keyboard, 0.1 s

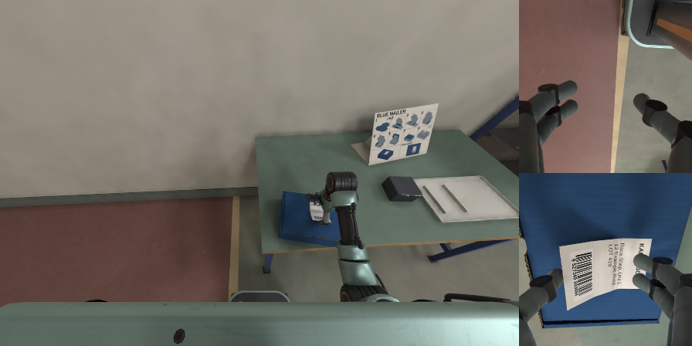R 253 671 326, 0 100 7, 8 -7 99, 71, tips 0 -51 142, 12 37 147, -12 37 146. L -287 894 -271, 0 97 -24, 100 0 0, 60, tips 0 39 145, 12 -38 147, -12 -38 147. Base. Head 0 52. Camera 1595, 0 78 62, 100 0 0

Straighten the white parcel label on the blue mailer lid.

R> f1 k1 x2 thumb 0 11 3
